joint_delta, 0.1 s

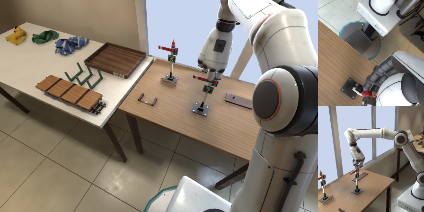R joints -28 27 67 -38 122 156, 588 258 289, 41 6 -91, -90 -15 -42, 13, tips 21 50 176, 34 81 177, 9 87 179, -14 61 80, -31 59 72. Torso joints 480. Base. Camera 5 197 738, 52 31 -80, 52 -85 0

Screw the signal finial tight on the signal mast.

R500497505501493487502t500499500i500502500m500501500r500500500l501500500 B500500500
